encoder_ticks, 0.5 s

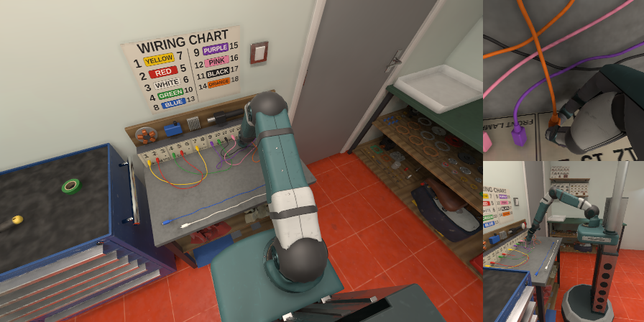R joints 7 60 91 -10 -143, 731 -120 48, 83 -47 -31, -4 49 -87, 0, tips 16 37 124, 16 57 126, 6 45 63. Torso joints 705. Base. Camera 10 150 828, 57 -19 -80, -32 -95 0
2133,2727,3082,1932,420,0,16,37,124,16,57,126,6,45,63,705,0,0,2048

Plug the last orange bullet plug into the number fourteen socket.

2130,2744,3032,1962,420,0,18,67,109,22,26,109,6,45,62,705,0,0,2048
